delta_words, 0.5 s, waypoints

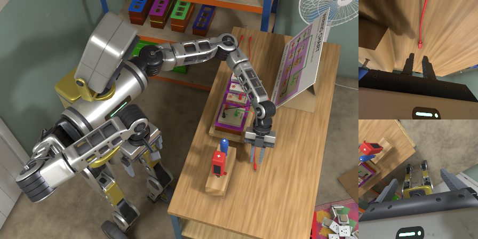R -184 1101 621, 0 100 0, -66 0 -75, 110. L 188 1446 794, -14 86 -49, 96 0 -27, 22. Base. Camera 1505, -6 82 57, 100 7 0

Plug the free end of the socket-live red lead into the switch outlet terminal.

R right 0 L down 44 near 1 tipaway 0 B500500500
